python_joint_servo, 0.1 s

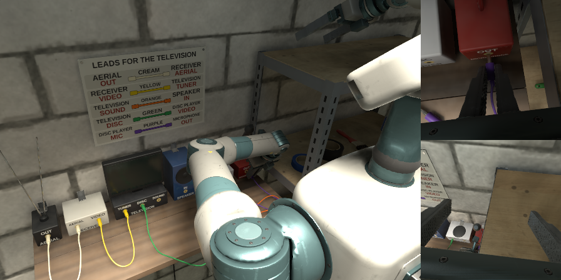R joints 3 126 33 120 105 -53 -127, 550 -331 622, 79 14 -59, 7 -99 -14, 128. L joints 76 -15 -100 68 -128 77 90, 647 -230 42, 46 -1 -89, -1 -100 0, 13. Torso joints 812. Base. Camera -127 425 817, 74 -43 -52, -48 -87 3
right.servo_j([0.044, 2.196, 0.572, 2.100, 1.829, -0.923, -2.217])
right.gripper.move(0.128)
left.servo_j([1.327, -0.258, -1.748, 1.183, -2.242, 1.351, 1.576])
left.gripper.move(0.013)
torso.move(0.812)
base.move(0.000, 0.000, 0.000)

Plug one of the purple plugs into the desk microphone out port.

right.servo_j([0.042, 2.196, 0.572, 2.099, 1.829, -0.922, -2.217])
left.servo_j([1.328, -0.262, -1.747, 1.152, -2.246, 1.333, 1.555])
left.gripper.move(0.000)
